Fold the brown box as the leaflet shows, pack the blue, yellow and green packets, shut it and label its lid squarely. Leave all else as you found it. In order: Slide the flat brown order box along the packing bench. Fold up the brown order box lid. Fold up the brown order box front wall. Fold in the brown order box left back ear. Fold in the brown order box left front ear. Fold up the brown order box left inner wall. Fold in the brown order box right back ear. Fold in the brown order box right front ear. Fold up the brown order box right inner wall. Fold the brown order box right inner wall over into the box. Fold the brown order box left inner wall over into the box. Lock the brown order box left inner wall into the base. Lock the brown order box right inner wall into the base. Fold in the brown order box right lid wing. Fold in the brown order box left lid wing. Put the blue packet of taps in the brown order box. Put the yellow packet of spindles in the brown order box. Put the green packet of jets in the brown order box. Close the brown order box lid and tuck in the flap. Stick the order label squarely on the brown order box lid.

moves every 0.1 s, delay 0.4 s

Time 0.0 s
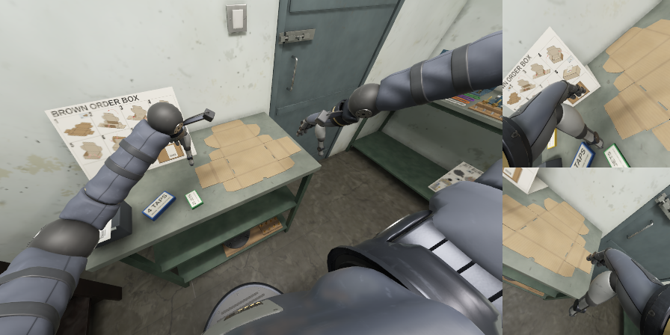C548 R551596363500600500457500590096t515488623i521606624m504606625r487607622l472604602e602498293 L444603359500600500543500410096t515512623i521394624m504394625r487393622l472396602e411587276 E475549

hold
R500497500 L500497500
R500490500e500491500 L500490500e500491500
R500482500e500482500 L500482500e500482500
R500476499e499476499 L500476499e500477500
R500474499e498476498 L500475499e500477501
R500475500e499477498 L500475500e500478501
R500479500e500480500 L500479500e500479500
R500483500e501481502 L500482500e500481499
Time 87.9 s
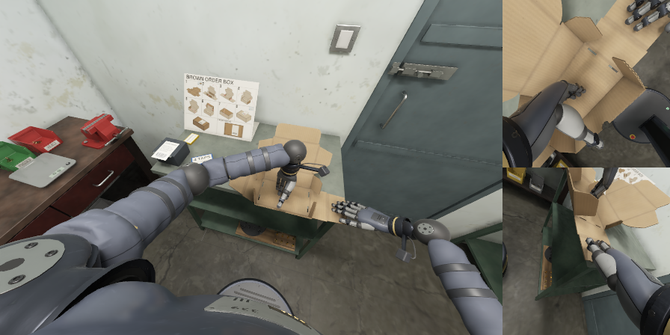C550 R601664311494600507432490572029t555604574i526643597m504653602r482645597l460623585e615611215 L531645330469577443464436433096t515512623i521394624m504393625r487393622l472396602e460596319 E515550

R491508450504510503500m502495504 L498512498499499501500
R491509452504510503500m502498502 L497514498m500495499
R491510458503510503500m501500500 L497514498497499502500m500494499
R491513466503510503500m501500499e473497457 Lm501492499
R492519477503512503500m499510491 Li500494498m501491499r500498499
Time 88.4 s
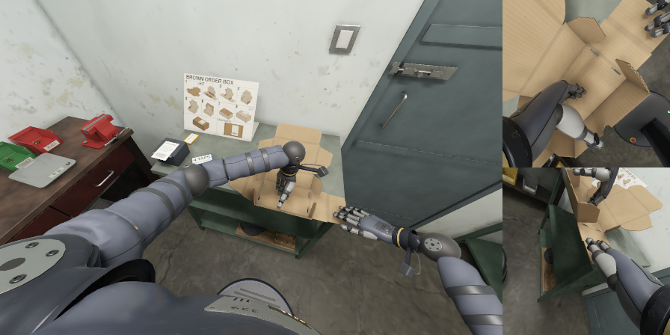C550 R597662298491599512440485579023t555604574i526643597m505640615r482645597l460623585e614607198 L532647331472578444464438431096t515512623i521397625m504398626r487394622l472396602e459597320 E515550

R494525488503513502500m498513488 Lm501490499
R497524501502512501500m498511490 Li500492497m500489499r500497499
R500519514501509501500 Li500493497m500488498
R505510526 Li500494498m500487498r501497500
R508498529500500500500 L497513498496500503500i500496499m500486498
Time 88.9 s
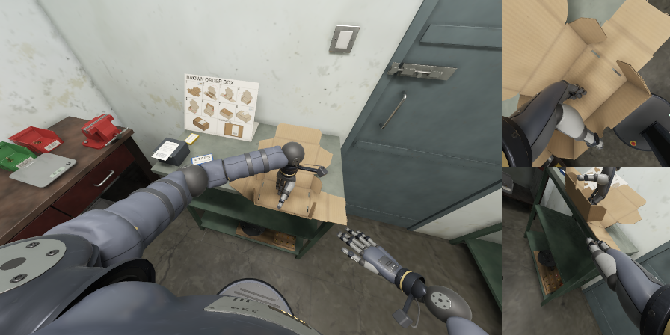C549 R593670282490597522459476588027t555604574i526643597m505648607r482645597l460623585e600607177 L532647332473579445464439429096t515512623i521399625m504399626r487394622l472396602e459598320 E515550

R507483521502495500500 Li500497500m500485498
R505474512503491501500 Li500498500m500484498r500496499
R506474512503487502500m500501499 Li500499500m500483498
R508479515502485502500 Li500497498m500483497
R509484517502484502500m500501498 Lm500482497
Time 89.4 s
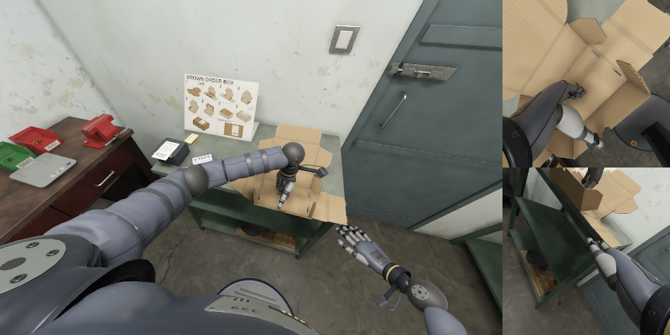C550 R595672292490596525464473589029t555604574i526643597m504653602r482645597l460623585e600613184 L532647332473580446464439429096t515512623i521399625m504398625r488395622l472396602e458598319 E515550

R508486519502484502500m500502498 Li500498499m500481497r500495498
R508486521502483502500m500500499 Lm500480497
R508486522501482501500 Li499500500m500479496
R506486524500482501500m500499500 Li499501501m500478496
R503486525500482501500i500502498 Li499503501m500477496r500495499
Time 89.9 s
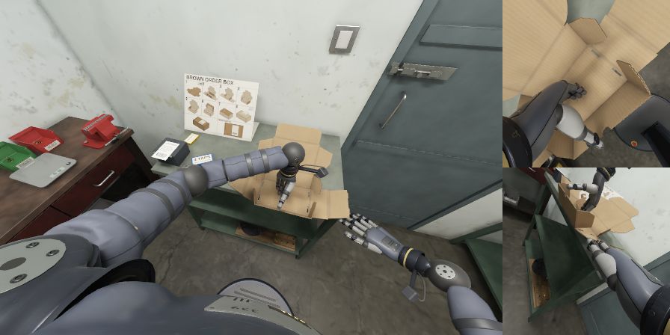C549 R598660299480595525442468575029t555604574i527642598m505654601r482645597l460623585e610610195 L532647332472580446465439429096t515512623i521398624m504398625r488394622l472396602e459597320 E515550

R502486526500482501500m500500501 Li499504501m500476495
R500486526500483500500i500501499m500500501
R496486527500485500500m499501500 Li501496499m500475494
R491487527499487500500m499503497 Li501493498
R485487527499489500500m499502497 Li501493498
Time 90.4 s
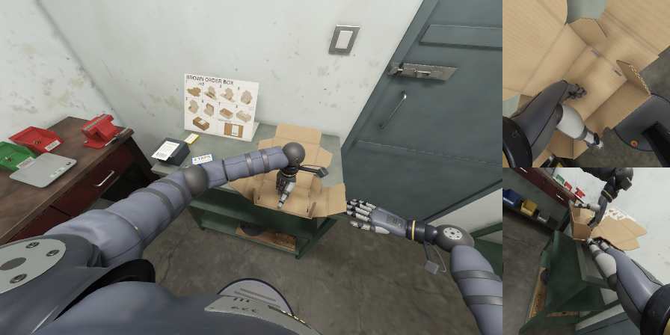C549 R600652311471594518421466551029t555604574i527644597m505652603r482645597l460623585e617610218 L532647332472579446465439429096t515512623i520401626m504398626r488393622l472396602e459597320 E515550

R479488526500492500500m499502497 Li500496499m500474494
R473490521m499502497
R478495514m499503496 Li500496499
R505503503 Li500495499m500474493
R531511495 Lm500474493r500497499
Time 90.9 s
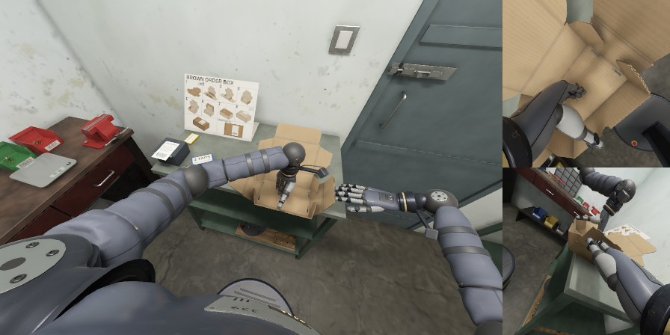C549 R593645323468594511411466531029t555604574i527644596m505652604r482645597l460623585e616609238 L532647332472579446465439429096t515512623i521398625m504397625r488393622l472396602e459597320 E515550

R543513490499504500500m500501499 Lm500474493
R541511488499508500500 Li500495498m500474493r500498499
R537507485500512500500 Lm500473493
R532504484500515500500m501499502 Li501494497
R527503484500516501500 Li501496498m500473492r500499499
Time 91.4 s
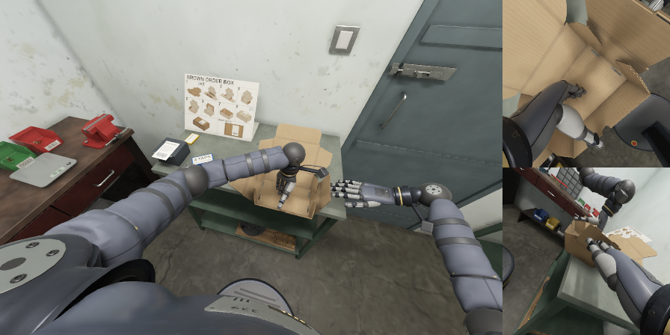C549 R598646324468594512412466533031t555604574i527644596m504655600r482645597l460623585e617608239 L532647332472579446465439429096t515512623i521397625m504397625r488392621l472396602e459597320 E515550

R522503485500516502500 Li500499500r500499500
R517502486501516502500m500499501 Li500501501m500472492
R512501489501514501500e501497470 Li500502501r500500501
R507501495
R503501501500502500500 Li500502500r500501500
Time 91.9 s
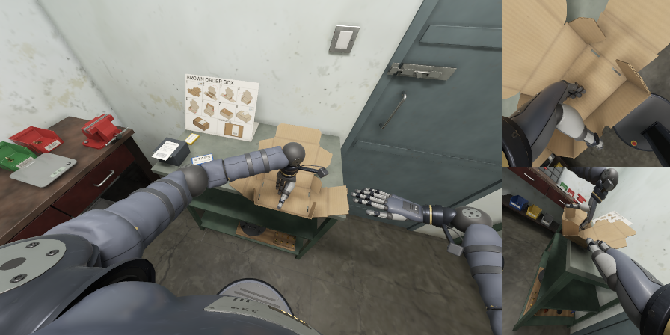C549 R615648314471593520424464555030t555604574i527644596m505654602r482645597l460623585e620607223 L532647332472579446465439429096t515512623i521396624m504397625r488391621l472396602e459597320 E515550

Li500498500
Li500496499
Li500498500m499471492r499500500
Li500496498
Rt502499500i500499501 Li500495498m499471491
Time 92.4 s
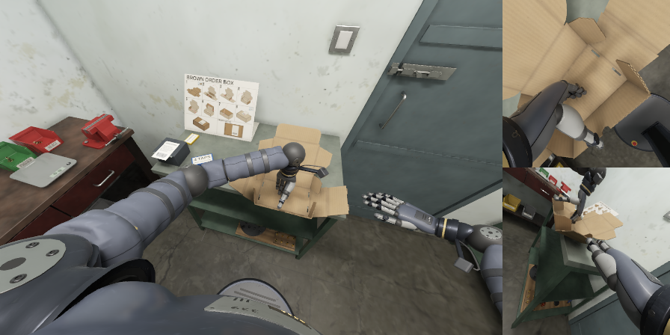C549 R618647311473593525432463563030t555604574i527644596m505653602r482645597l460623585e620606215 L532647332472579446465439429096t515512623i521398625m504397625r488393621l472396602e459597320 E515550

Rt516486508i499492508m500495504r500499502
Rt523459526i497480518m499486512r501492509l501498503 Lm500470491r501500500
Rt506430542i495472522m499472518r503483514l504494507
Rt466411543i496472518m500462517r504471519l509488513 Li501495498
Rt444422526i497483510m500471511r504473515l510487512 Li501494498
Ri499490505m500482505r502481509l507490508
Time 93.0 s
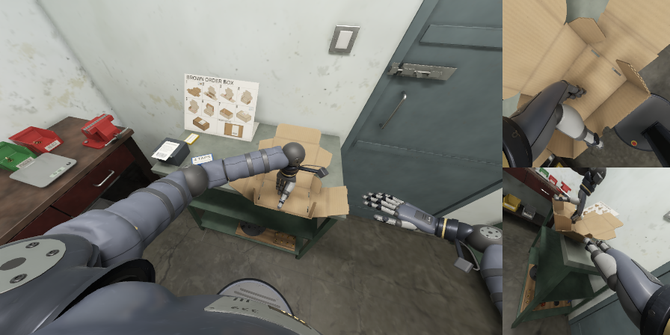C549 R618647311473593525432463563036t571590583i526635605m504647607r483643600l460622586e620606215 L532647332472579446465439429096t515512623i521397625m504396625r487393621l472396602e459597320 E515550

Rt477476497r501490504l503496503 Li501493497
Rt488491497l502496503
Rt492496499m500499500
hold
Li500493497
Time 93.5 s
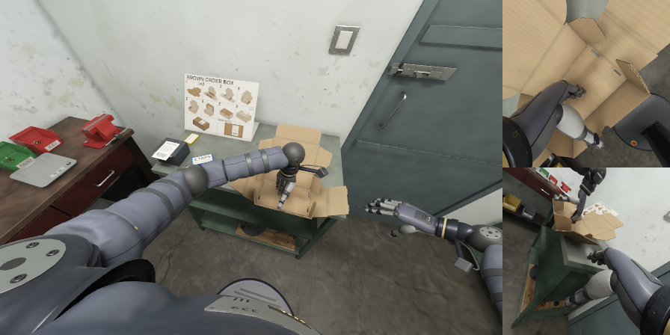C549 R618647311473593525432463563096t523491624i521607624m504608626r487609621l471607600e620606215 L532647332473579446465439429096t515512623i521396625m504395625r488393621l472396602e459598320 E515550

Lm499472492
hold
hold
Li500492497
hold
Lm500472492
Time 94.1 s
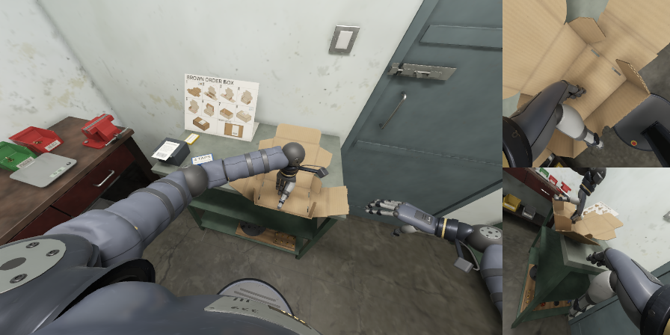C549 R618647311473593525432463563096t515487623i521605624m504607626r487607622l472605602e620606215 L532647332472579446464439429096t515512623i521395625m504396625r488393621l472396602e459598320 E515550

L497514500i501493497m500473492
hold
Li501493497
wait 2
Lm500474493
R501502504499501502500t500508502i500495501m500495500r500495500l500496502 L497514500497500502500
R499503510496503507500i500489501m500488500r500488500l500491505 L496516497502499499500
R497504516493505512500t500507501 L496518495507497497500
R496503518491506514500i500499499m500496500r500495500 L496519494510496495500
R497503517491507514500t500502500i500500499m500498500r500498500 L495519494510498495500i500496498
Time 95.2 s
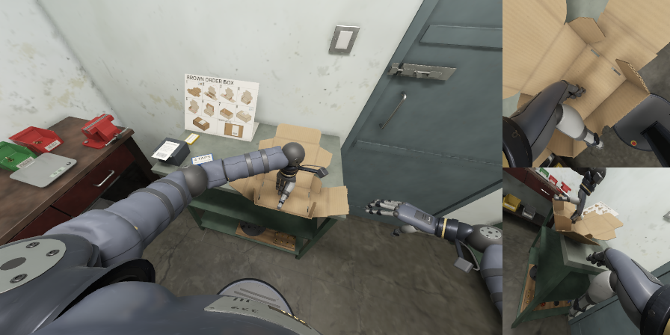C549 R618647311472593525433462564096t515489623i521603625m504606626r487606622l472604603e620606215 L532647331473580446464440429096t515512623i521394624m504395625r488393621l472396602e458598320 E515550

R497503518492507515500 L494518495507502496500i500501500
R496504518492507515500 L494516497504506498500i500503501
R496503519491507515500t500500499 L493515500500511500500i500502501
R496503519491507515500i500499500 L492514503497515502500m500475494
R496503519492507515500t500508501i500495501m500497500 L492513504495517502500m500476494
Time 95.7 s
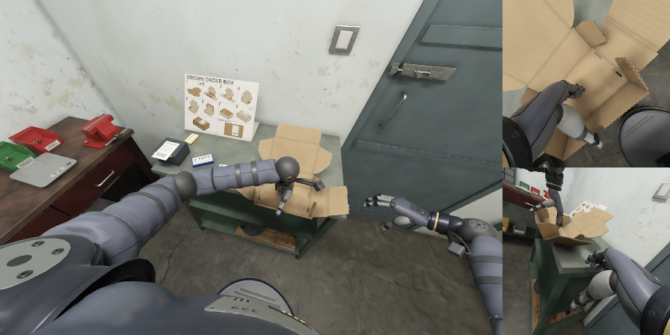C549 R615648318452586516450458576082t515498625i521595625m504595626r488595622l472596607e618609226 L531650329484593466461462416096t515512623i521392623m504395624r488393621l472396602e449602317 E515550

R496503518492507514500t500503500i500499500m500499499 L491513504495517503500m500479495
R496502518491507514500t500508501i500497501m500498500 L491514504495518503500m500482495
R496502517492507514500t500498499i500503499m500501500 L491514504495518504500m500485496e495493504
R496502518492507514500t500497499 L492514505495518504500m501489498
R496502518491507514500 L492514505495518504500m501493500
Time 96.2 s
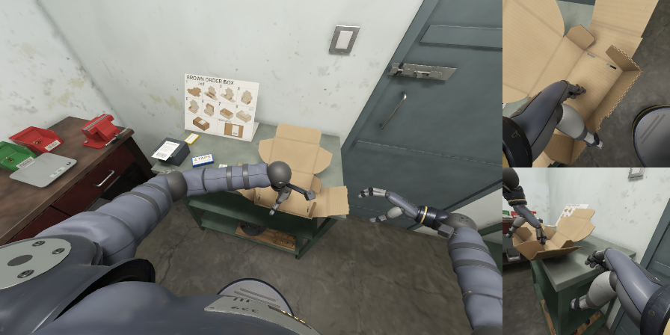C549 R611648327431572512473460587075t515502625i521591626m504593625r488595622l472596607e615611236 L528650330478595476440467427096t515513623i521394624m504387623r488393621l472396602e443601318 E515550

R495501519491507515500i500501500m500501500 L492514504494517504500t499498501m502496501
R495501519492507515500 L492514504495516505500t498497501m503500502
R495501518492507514500 L494514502495510505500t497496501m504503502
R496500517492507514500 Lt497496501m504506503
R496500517492507514500 Lm505509504
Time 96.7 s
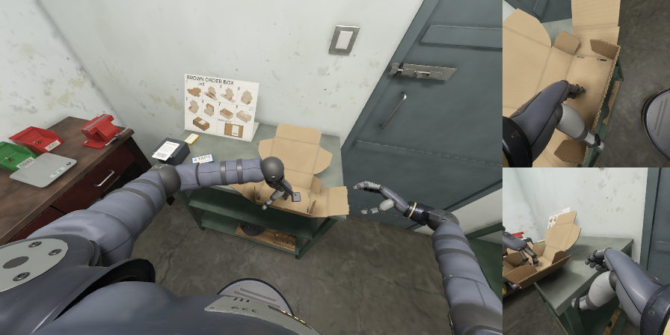C549 R608647335416553511494470595080t515500624i521594625m504594625r488595622l472596607e611612244 L525650333472595484420468449096t517515622i521394624m501379622r488393621l472396602e439597320 E515550

R494500518492507514500 Lt496497500m505510504
R492499518492506513500 Lm505513505
R488499517493506512500 Lm505515505
R480500514496505508500 Lt497498501m505517505
R474500511497504504500e492511488 Lt497497501m505518505
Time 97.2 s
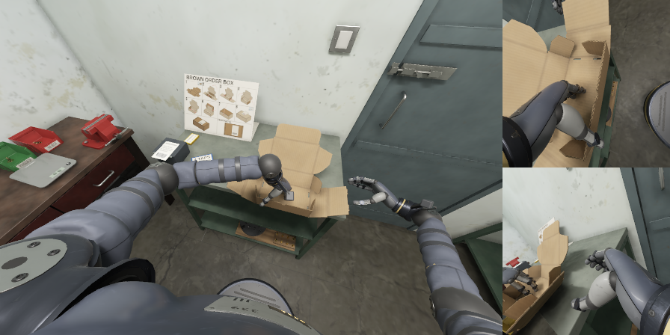C550 R604645344406531517513486598080t515499624i521594625m504594625r488595622l472596607e607613250 L524650334471595487416469455096t516512623i521394624m502381622r488393621l472396602e438596320 E515550

R473497509493502503500 Lm505520505
R476496507488500503500 Lm504522505
R480496507485498504500 Lm503520504
R482495507483497505500 Lt498496501m501518504
R483493508483497506500 Lt499496501
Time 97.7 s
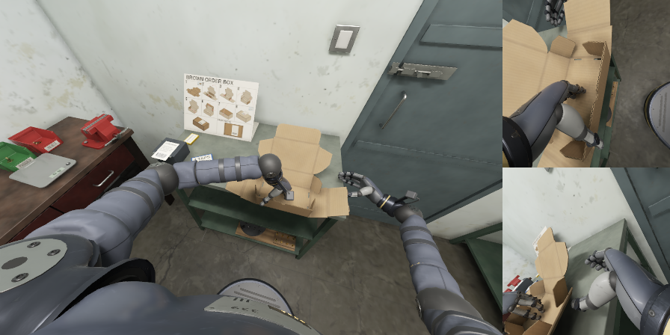C550 R593644350404520521521499598080t515499624i521594625m504594625r488595622l472596607e603617247 L524650334472595487416469456096t515511623i521394624m505387624r488393621l472396602e438596320 E515550

R483494508483498506500 Lm500510502
R482495509485497505500 Lm500506502
R481496509488495505500t501500501 Lt500496501m500502501
R480496509490494506500 Lm499498501
R479497507492494505500 Lm499495501
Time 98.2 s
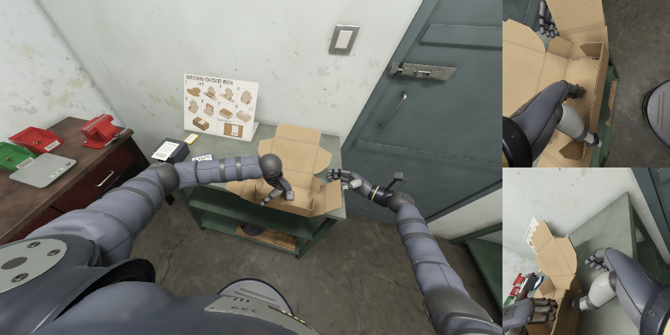C550 R583640353402516512516529594080t514499624i521594625m504594625r488595622l472596607e606614249 L524651333470594486416467457096t514510623i521394624m507403626r488393621l472396602e438596320 E515550

R482498497 Lm498493501
R485499487500499501500t501501500 Lt500498500i500501500m498491501
R488499482502500500500t501500500i500498500r500497500l500497501 Lt500499499m497489500
R489499483502500499500t500504501i500496501m500498500r500494500l500495502 Lm497487500
R490500484501501499500t500508501i500493501m500497500r500494500 L495512500497500504500i500502501m497485500
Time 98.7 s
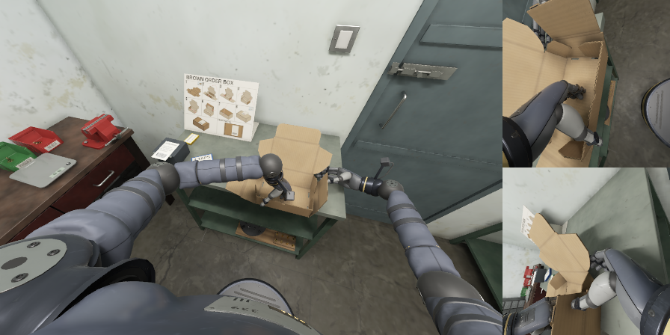C550 R573638355400509501504545589080t515499625i521594625m504594625r488595622l472596607e605612255 L524651333470594485416466457094t515509624i521394624m506404626r488393621l472396602e439596320 E515550

R490501485499502498500t500505501i500496501m500498500e509502476 Lt500500501m497483499
R491501489498506495500i500498500e512498476 Lm497481498
R491501494496509493500m500498500r500498500l500499500 Li501502501m497479498
R490501497495511492500t500500499r499498500 Lm497477497
R490502498495512491500i500499500r499498501 Lt499498499m496476496
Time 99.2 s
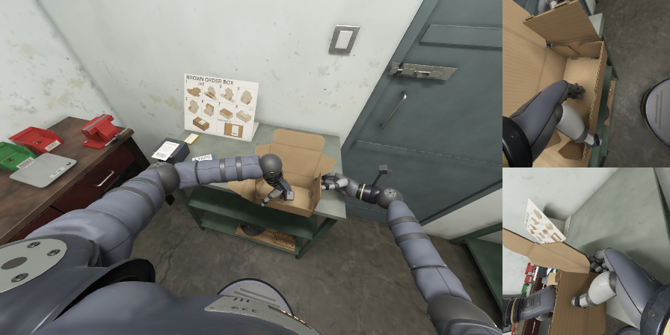C550 R567637346401511503507543590071t515506626i521589626m504594625r488591621l472591609e608615243 L524651333470594485416466458094t516508623i521394624m505404626r488393621l472396602e438596320 E515550

R489503499496511489500 Li500499500m496474496
R488505500496511488500 Lm496472495
R487506501496511489500t501498500i499500500m499497500r500499500 Lt500502500m496471494
R488507501497510489500t500497500 Lt500504501m496470494
R488509502499509488500t500496500i500501500 Lm496469493
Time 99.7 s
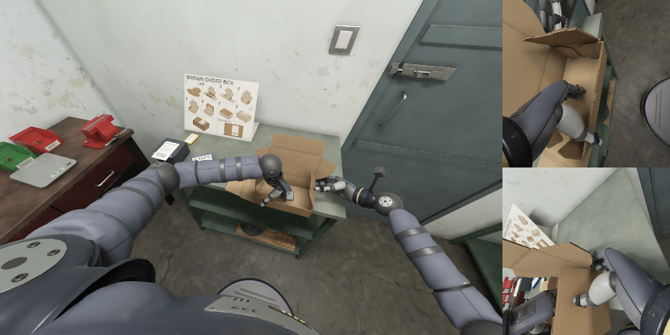C549 R564637345407528522533543584072t515506625i521590626m505596625r488595621l472590609e615611235 L524651333469594485416466458093t515507623i521395625m504403626r488393621l472396602e438596320 E515550

R489511502502509487500 Lt500502500m496468492
R490512502504509487500t499497500 Lt500501500m496468492
R491513502506507488500 Lt500501500m496467492
R493513503510504490500t499502500i500497500r500499500 Lm496468492
R495515504513501492500t499506500i500495500m499496500 Lm496471492
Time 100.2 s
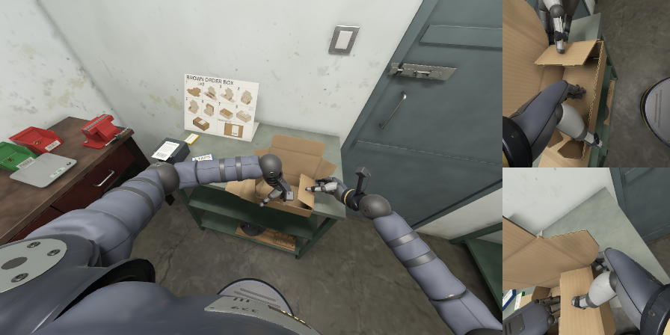C549 R561639345421548538557533576078t516502625i521592626m505597625r488594621l472590609e611615233 L523651333469594485416466458096t515511623i521396625m504401626r488393621l472396602e438596320 E515550

R498518507514501492500t498508500m500496500r500498500 Lm497473492
R500518508513501492500t498505500m500497500 Lm498477492
R501514507508501495500i501501500m500499500r500501500l500505498 Lm499481494
Ri500497500m500497500r500499500l500496501 Lm499485496
Rt495502500
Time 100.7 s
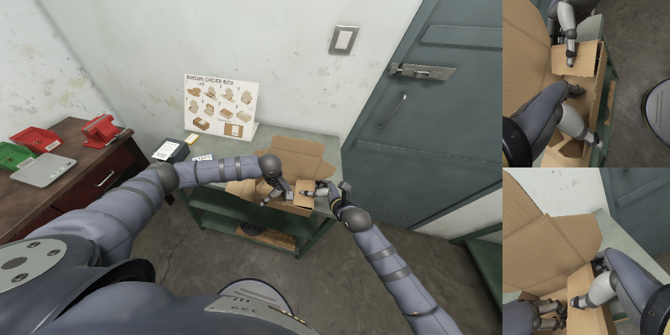C549 R559645347433550554566508575074t518503625i520590625m504593625r488593621l472590609e600624226 L524650333470594486416467457096t515512623i521396625m502388623r488393621l472396602e438596321 E515550

Rt495501500r500499500 Lm500491498
Rr500499500 L498511501m501494500
Ri501499500 L498500500m501498501
Rt495501500 L498488500m501503503
L499477500m502508504
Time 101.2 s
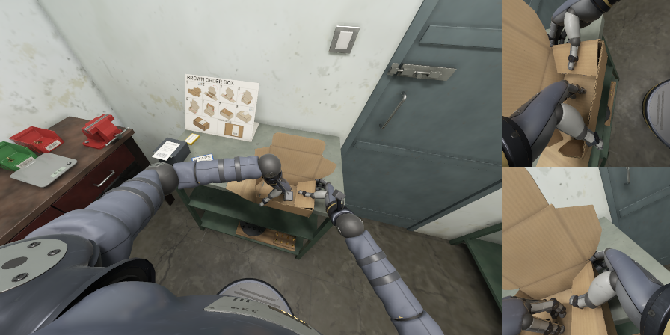C549 R559646348435549558567501575072t520503625i520588625m504589625r488592621l472586610e597626225 L524650333471595486416468457096t515513623i521396625m502377620r488393621l472396602e438597320 E515550

Rt494500500i500506500m500505500r500503500l500503499 L500474500m501515505
Rl500510497 L500484500m501515503
hold
hold
hold
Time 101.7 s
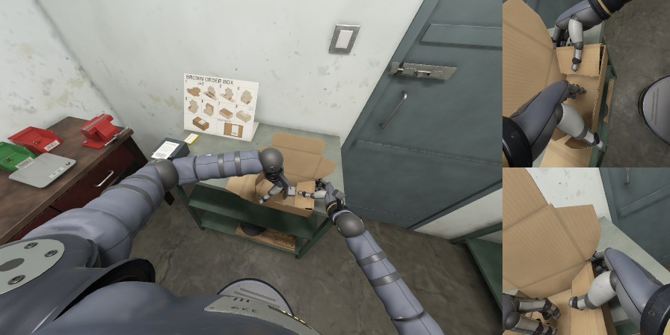C550 R559646347435549558567501575074t521500624i521589625m504590625r488592621l472587609e596626224 L522642332467593483417463458096t515512623i521396625m504382624r488393621l472396602e438593322 E515550

Lm500501500
hold
L500502502
hold
hold
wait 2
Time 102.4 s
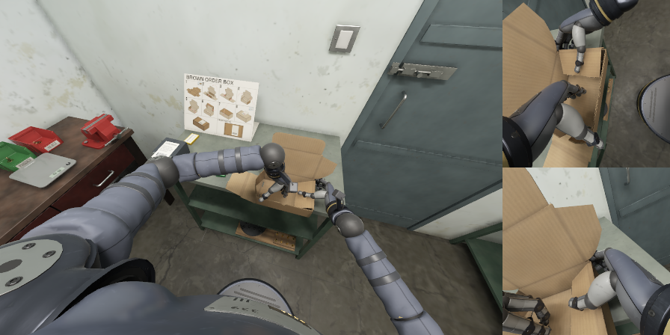C550 R559646347435549558567501575080t521499624i521594625m504594625r488594621l472596607e596626224 L522641332466593483417462458096t515512623i521396625m504393625r488393621l472396602e439592322 E515550

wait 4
L489488506502506496500t500491501i500505500m500506500r500506500l500503502
L478475511503512491500t500484501i500512500m500513500r500513500l500508504
Rt494501500r500501500 L471469513504514488500t500485501i500510500m500513500r500512500l500508504
Rt493501500 L470471513503514489500t500488500i500507499m500513500r500512500l500508504
Rt492501500 L475482511502510492500t500494500i500509499m500512500r500512500l500506503
Rt491501500 L488494507501505496500t500494500i500504500m500505500r500505500l500510503
